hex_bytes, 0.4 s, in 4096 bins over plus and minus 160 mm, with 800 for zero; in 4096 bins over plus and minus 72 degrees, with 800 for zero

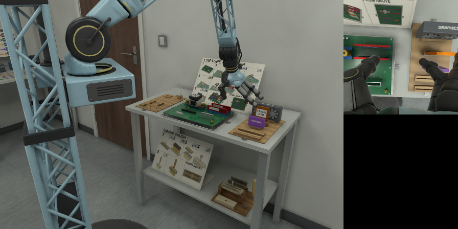R 325 445 1295, 23 93 30, 78 0 -62, 99, tips 0 -65 176, 30 125 157, 0 58 178, -30 123 159. Base. Camera 570, -1 38 93, 100 2 0

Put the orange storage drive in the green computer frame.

81FC707977E6A538037228008568018007CD8268007277F38007E3807800800800
